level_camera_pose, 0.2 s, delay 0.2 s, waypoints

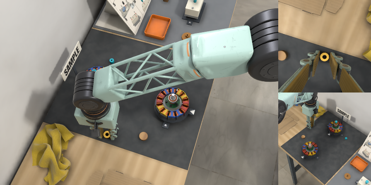R -172 1104 393, 0 100 0, -99 0 17, 33. Camera 1131, -4 89 45, 100 5 0
R457776348500600500401500517033

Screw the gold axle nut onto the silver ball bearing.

R457776348500600500401500517017
